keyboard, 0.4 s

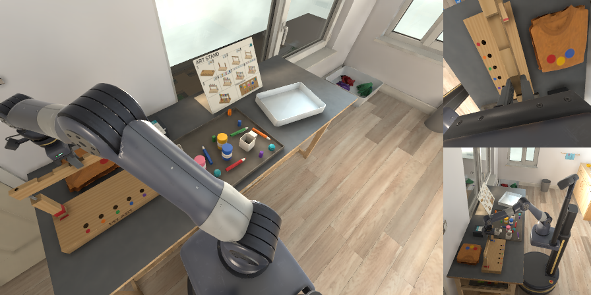R -480 544 344, 0 100 0, -62 1 78, 17. Base. Camera 784, 0 80 60, 100 0 0

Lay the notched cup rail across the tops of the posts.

> f10 w1 x9
